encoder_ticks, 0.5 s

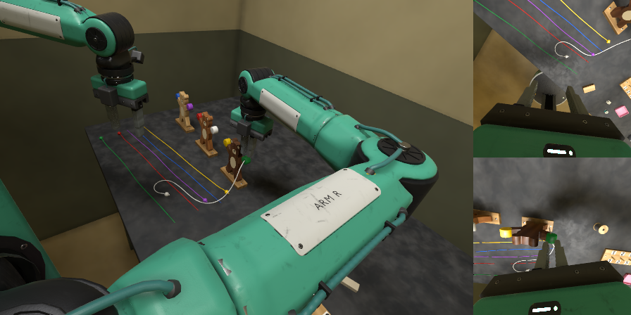R joints 89 35 -90 85 88 -88 -114, 674 -198 156, 2 0 -100, -28 -96 -1, 12. L joints 108 29 -98 111 105 -84 -100, 497 62 250, 0 -1 -100, -1 -100 1, 60. Torso joints 641. Camera 81 -345 596, 76 23 -61, 36 -93 10
3058,2450,1022,3011,3049,1047,746,12,3273,2375,932,3315,3237,1087,913,60,641

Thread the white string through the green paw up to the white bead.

3047,2426,1011,2920,3056,1063,688,12,3272,2375,932,3315,3237,1087,913,60,642
